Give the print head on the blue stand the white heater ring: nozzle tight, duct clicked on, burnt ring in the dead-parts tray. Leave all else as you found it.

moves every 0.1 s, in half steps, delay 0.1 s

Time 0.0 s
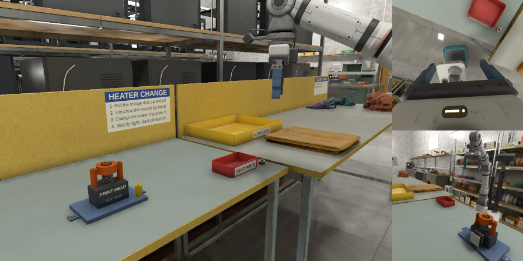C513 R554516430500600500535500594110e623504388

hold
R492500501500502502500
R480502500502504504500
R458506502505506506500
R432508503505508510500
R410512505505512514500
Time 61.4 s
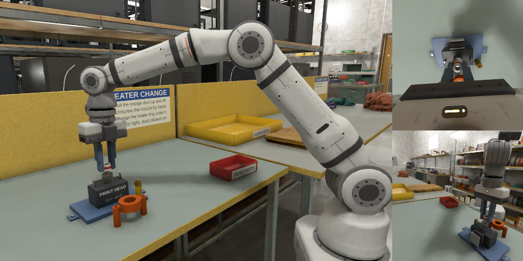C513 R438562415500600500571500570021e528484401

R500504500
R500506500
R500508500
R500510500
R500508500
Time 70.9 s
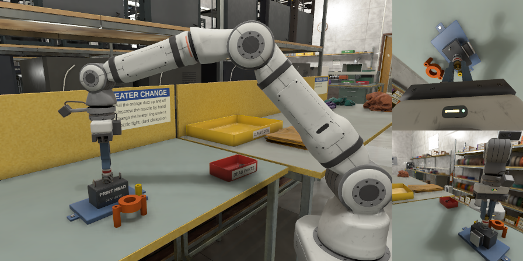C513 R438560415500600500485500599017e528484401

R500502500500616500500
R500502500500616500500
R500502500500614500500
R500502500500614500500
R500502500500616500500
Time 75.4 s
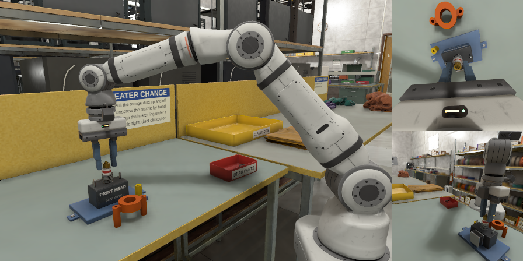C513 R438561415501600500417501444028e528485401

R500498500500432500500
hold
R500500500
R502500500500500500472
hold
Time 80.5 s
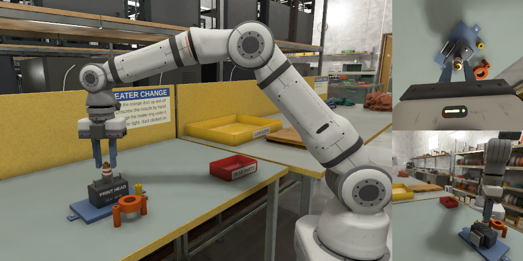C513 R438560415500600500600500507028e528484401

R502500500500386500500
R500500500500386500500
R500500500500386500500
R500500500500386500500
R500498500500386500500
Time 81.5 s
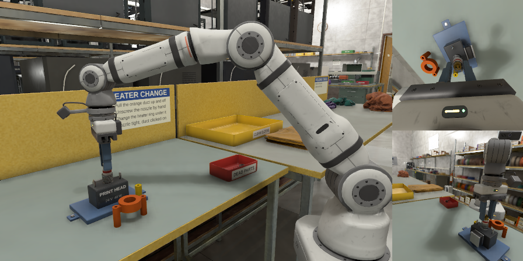C513 R438561415500600500453501588028e528485401

R500498500502386500500
R500500500502386500500
R500500500500386500500
R502498500500386500500
R500498500500386500500
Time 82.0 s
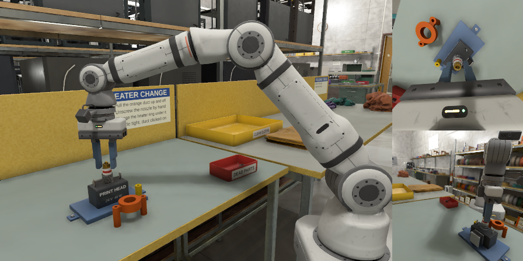C513 R438561415500600500400500493028e528484401

R500500500500386500500
R500500500500386500500
R500500500500394500500
R500500500500432500500
R500500500
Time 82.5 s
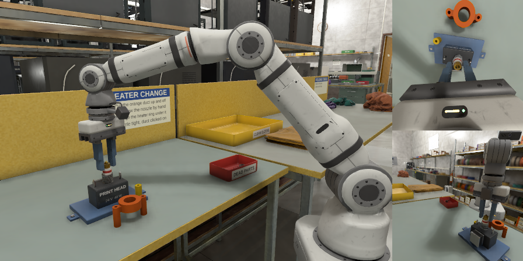C513 R438561415500600500446500416028e528485401

hold
R500498500500500502472
hold
hold
R502500500
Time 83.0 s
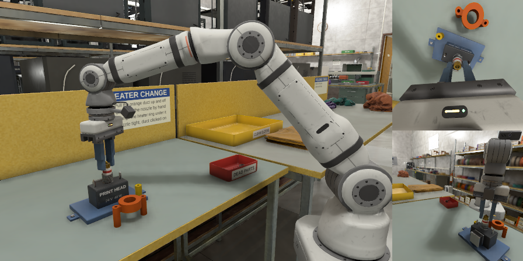C513 R438561415500600500465500406021e529484401

hold
hold
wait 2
R502500500500546498500
R502500500500594498500
R502500500500614500500
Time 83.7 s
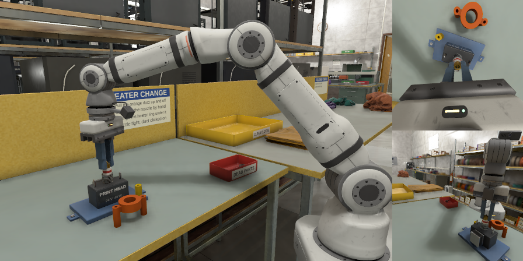C513 R438561415500600500454500411016e529484401

R502500500500614500500
R502500500498614500500
R500500500498614500500
R502500500500614500500
R500500498500614500500
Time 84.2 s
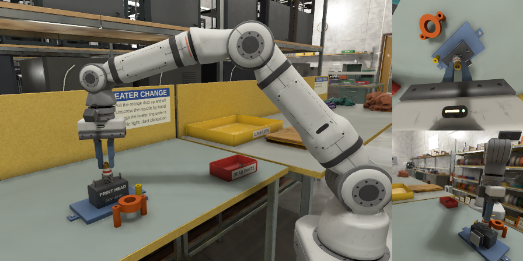C513 R438561415500600500400500496016e528484401

R500500498500614500500
R500500498500614500500
R500500498500614500500
R500500500500614502500
R500500500500614502500
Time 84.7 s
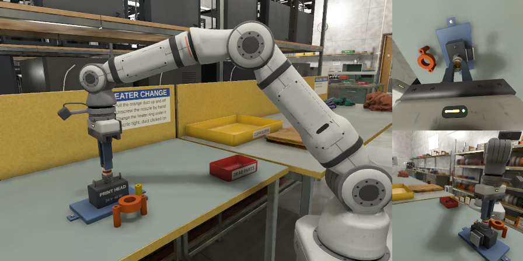C513 R438561415500600500446500584016e528484401

R500500500500614500500
R500500500500614500500
R500500500500614500500
R500500500500614500500
R500500500500614500500
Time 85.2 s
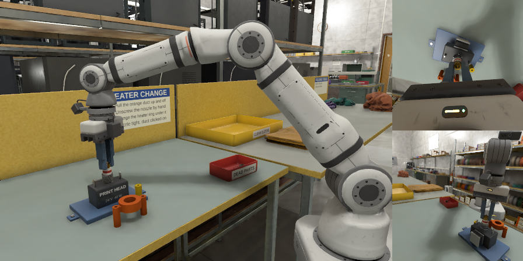C513 R438561415500600500546500589016e529484401

R500500500500614500500
R500500500500614500500
R500500500500614500500
R500500500500614500500
R500500500500614500500
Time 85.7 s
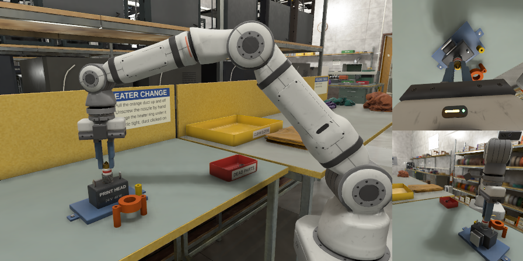C513 R438561415500600500600500505016e528484401

R500500500500614500500
R500498500500616500500
R500498500500616500500
R502498500500616500500
R502500500500608500510
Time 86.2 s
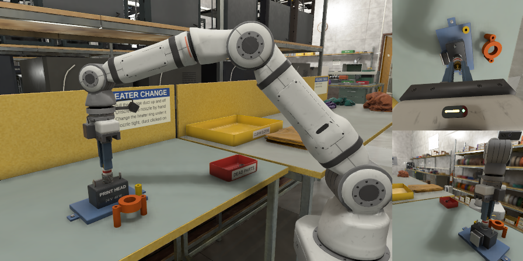C513 R438561415500600500563500422017e528485401

R502500500500570500500
hold
R500500500500506500500
R500498500500494500500
R500498500500454500500
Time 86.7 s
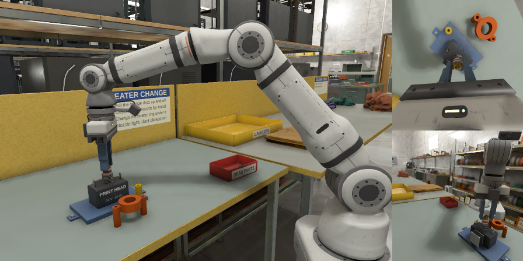C513 R438561415500600500506500400027e528484401

R500500500500410500500
R500500500500390500500
R500500500500386500500
R500498500500386500500
R500500500500386500500
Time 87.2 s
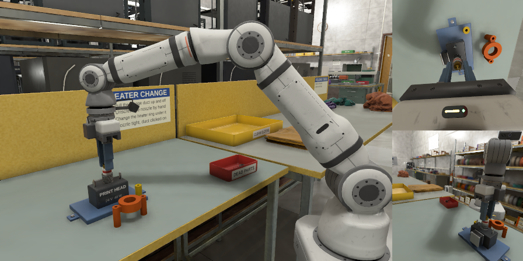C513 R438561415500600500572500431027e528484401

R500500500500386500500
R502500500500386500500
R502498500500386500500
R500498500500386500500
R500500500500386500500
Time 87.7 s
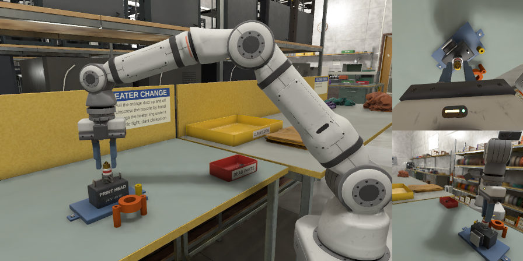C513 R438561415500600500596500528027e529484401

R500500500500386500500
R500500500500386500500
R500500500500386500500
R500500500500386500500
R502498500500386500500
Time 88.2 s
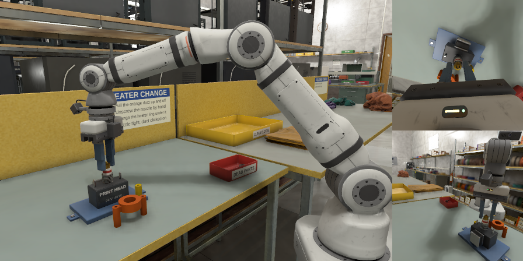C513 R438561415500600500524500597027e528484401

R502498500500386500500
R500500500500386500500
R500500500502386500500
R500500500502386502500
R500498500500386500500
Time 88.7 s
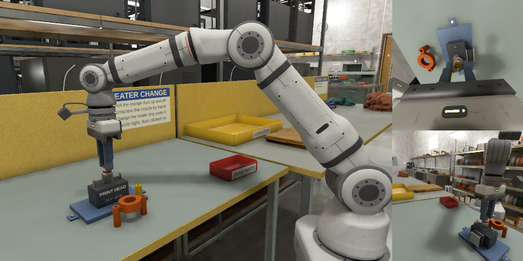C513 R438561415500600500428500569027e528484401

R500500500500386500500
R500500500500388500500
R502498500500386500500
R502498500500386500500
R500500500500386500500
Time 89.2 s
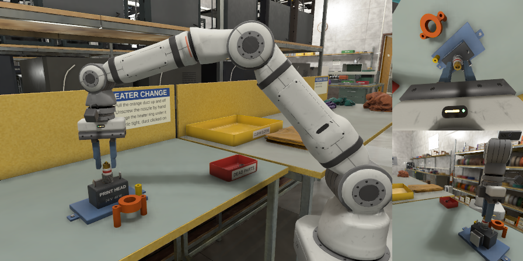C513 R438561415500600500401500483027e528484401

R500500500500386500500
R500500500500394500500
R500500500500432502500
hold
R500498500500496500500
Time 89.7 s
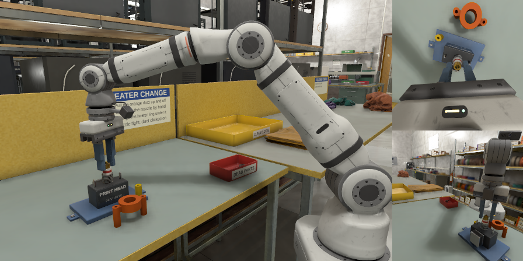C513 R438561415500600500463500407027e528484401

R500500500500500498473
hold
hold
hold
hold
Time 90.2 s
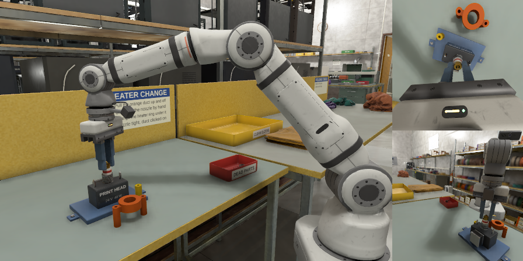C513 R438561415501600500465500406022e528485401

hold
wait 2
R502500500500544500500
R502500500500588500500
R500500500500606500500
R500500500500608500500
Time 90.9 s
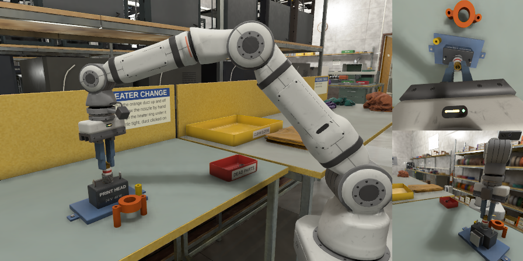C513 R438561415500600500438500421017e528484401

R500500500500608500500
R500500500500608500500
R500500500500608500500
R500498500500608500500
R500498500500610500500
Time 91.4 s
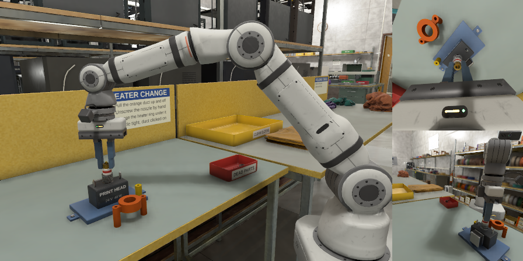C513 R438561415500600500400500507017e528484401

R500498500500610500500
R500500500500608500500
R500500500500608500500
R502500500500608500500
R502500500500608500500
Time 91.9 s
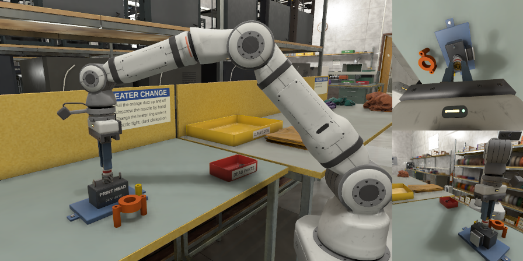C513 R438561415500600500442500581017e528484401

R502500500500608500500
R500500500500608500500
R500500500498608500500
R500498500498608500500
R500498500500608500500
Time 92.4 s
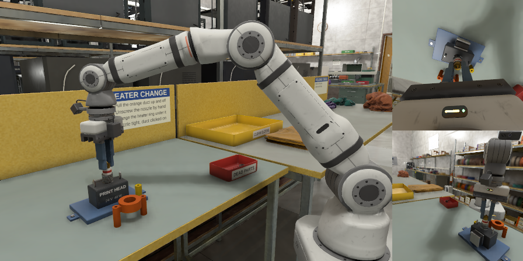C513 R438561415500600500544500590017e529484401

R500498500500608500500
R500500500500610500500
R500500500500606500500
R500500500500594500500
R500500500500582500500
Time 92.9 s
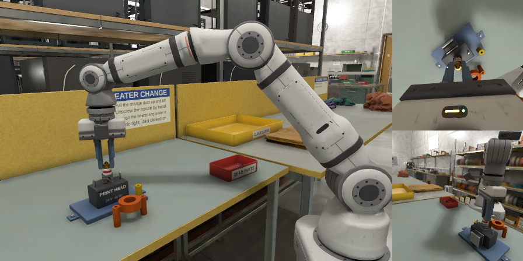C513 R438561415500600500599500514017e528485401

R500500500500574500500
R500500500500572500500
R500500500500572500500
R500500500500568500500
R500498500500544500500
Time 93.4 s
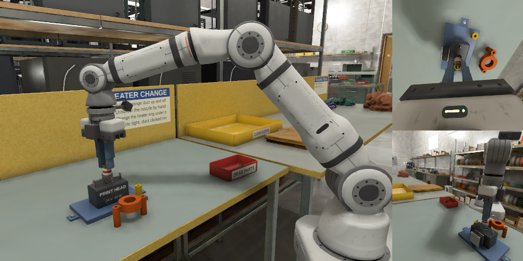C513 R438561415500600500585500448017e528485401

hold
R500498500500504500500
hold
R500498500500502500513
hold
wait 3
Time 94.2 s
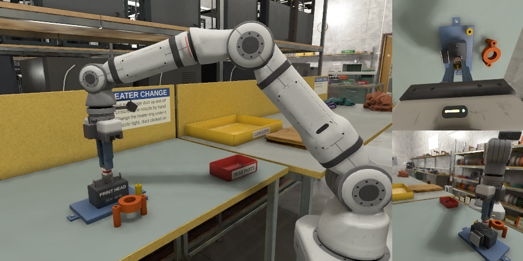C513 R438561415500600500574500432017e528485401

hold
hold
hold
R502500500500498500540
R502490500500494500500
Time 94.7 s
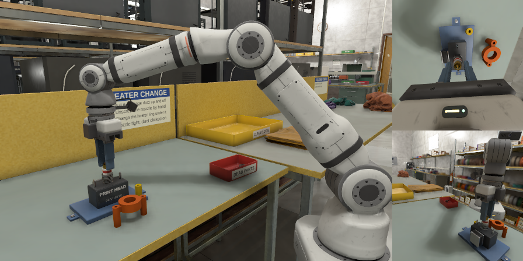C513 R438560415500600500573500432030e528485401

R502478500500486500500
R506468495500458500500
R515464486500428500500
R531476469500412500500
R549490451500408500500
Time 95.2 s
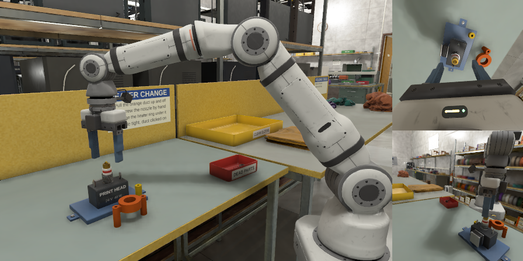C513 R440554413500600500594500465070e531483401

R560500438500406500500
R566508435500404500500
R559530442500406500500
R546548455500412500500
R526554475500434498500
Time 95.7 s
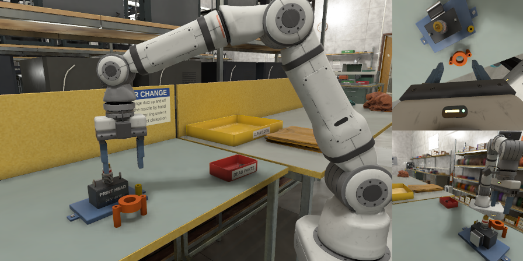C513 R455558398499600500588500548070e544473394

R511550489500456498500
R502534498500478500500
R500518500
R502506500
hold
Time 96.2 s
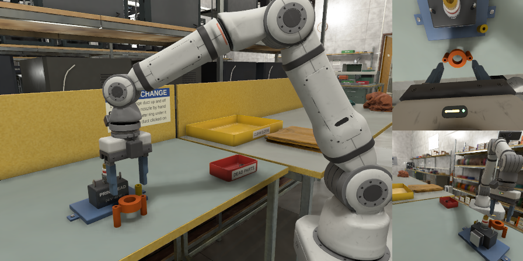C513 R457567395500600500571500571070e544473393

hold
R500510500
R498520500
R498532500
R500536500
R500530500
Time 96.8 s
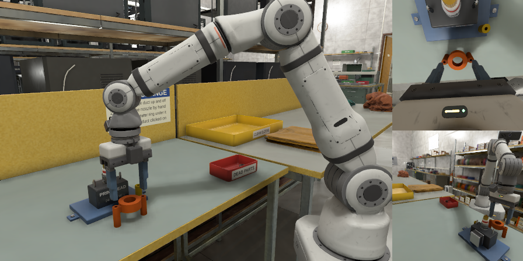C513 R457571395500600500571500570070e543474393

R500520500
R500510500
hold
R500506500500500500460
R500506500498500500460
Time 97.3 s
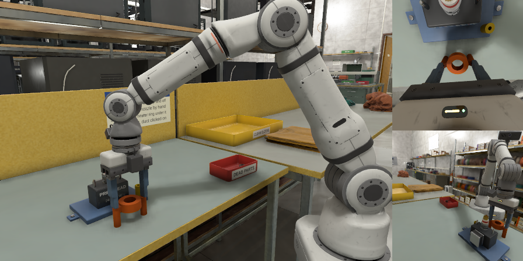C513 R457575395500600501571500570070e541475393

R500506500498500500460
R498506498500500500460
R500510498500500500460
R500508500500500500490
R500508498500500500490
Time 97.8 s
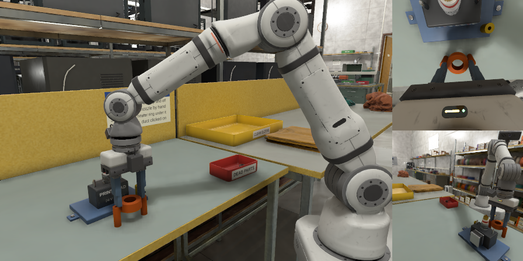C513 R457575395500600500571500570052e541475393

R500508498500500500490
hold
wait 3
R500496498
R500482498
R500452500
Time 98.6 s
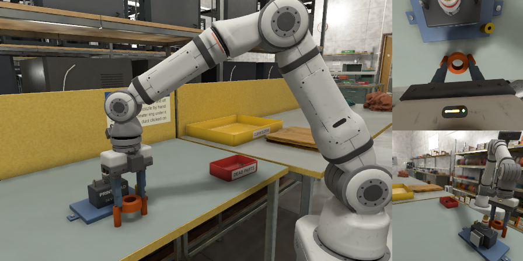C513 R457575395500600500571500570052e541475393

R502426502
R500408502
R494404505
R482414518
R467432535500498498500
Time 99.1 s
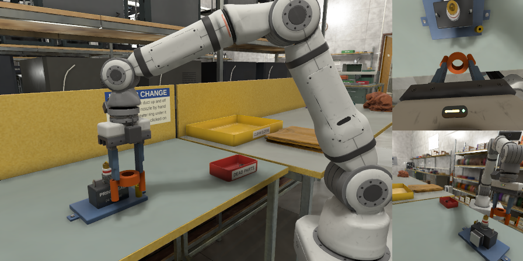C513 R457556396499600500571500570052e547472393

R447462553
R434486565
R434500567
R443506558500500502500
R462520538
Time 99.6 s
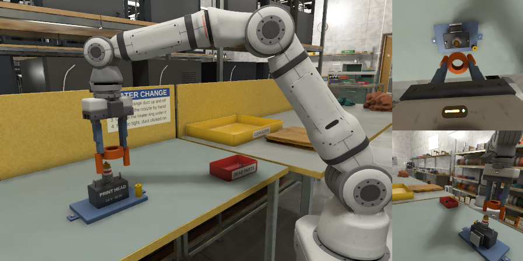C513 R443546410501600500570499571052e535479398

R480532520
R493532507
R498522502
R500512500
hold
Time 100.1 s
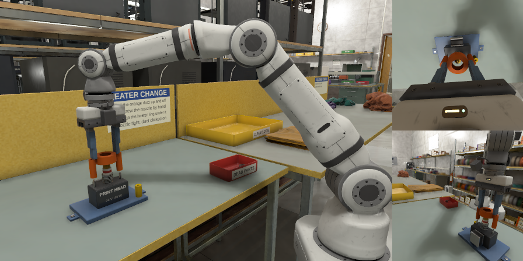C513 R438552415500600500570500571052e530483401

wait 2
R502500500
R502504500
R502506500
R500506500
R500506500
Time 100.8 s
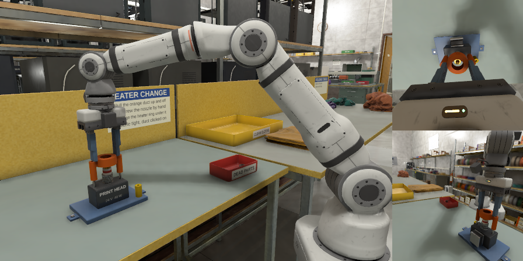C513 R438554415500600500570500571052e530483401

R500508500
hold
hold
hold
R500504500
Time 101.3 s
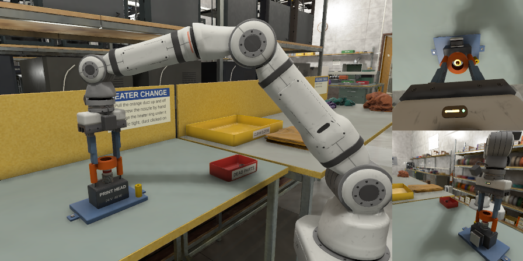C513 R438555415500600500570500571052e529484401

R500512500
R500518500
R500518500
R502516500
R502516500
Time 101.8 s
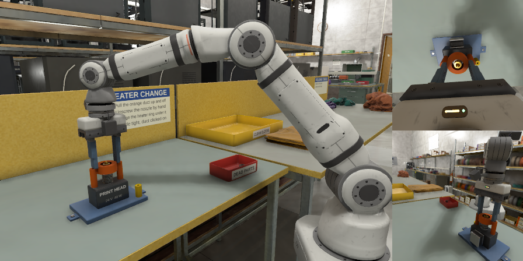C513 R438559415500600500570500571052e529484401

R500524500
R500528500
R500536500
R500542500
R500544500
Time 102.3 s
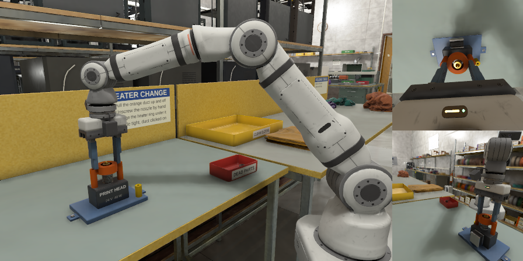C513 R438559415498600501570500571052e529484401

R500546500
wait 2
R500540500
R500532500
R500522500
R500510500
R500502500
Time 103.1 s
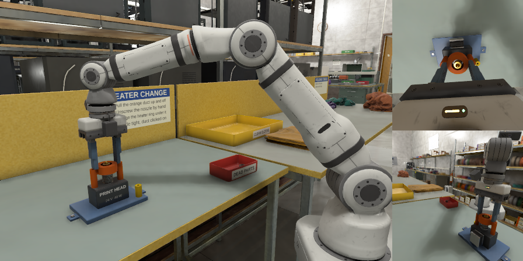C513 R438559415499600501570500571052e529484401

R500496500
hold
hold
R500498500
R500500500500500500522
hold
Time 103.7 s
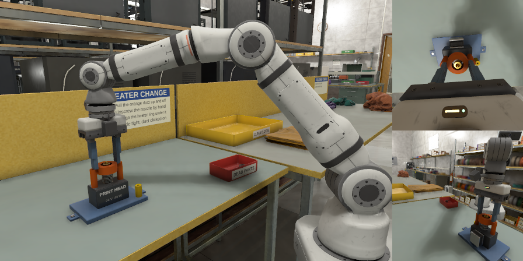C513 R438559415500600500570500571052e529484401

hold
hold
hold
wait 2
R502492500
R502478500
